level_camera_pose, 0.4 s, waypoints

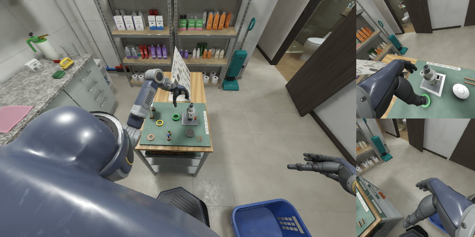R 427 427 127, -39 80 45, 90 23 37, 96, tips 15 -12 123, 21 106 124, 4 106 125, -13 107 122, -28 104 102. L 17 523 522, 18 97 -16, -72 1 -69, 80, tips 15 1 124, 24 -94 126, 6 -94 125, -10 -40 66, -21 -39 60. Head 32 53. Camera 727, -1 80 60, 100 1 0
R607607282461580545590523537096t500500500i500500500m500500500r500500500l500500500 L504631381518597484428501431080t500500500i500500500m500500500r500500500l500500500 E500500

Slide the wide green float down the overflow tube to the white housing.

L496635381530595492464504407081t500501500l501500500
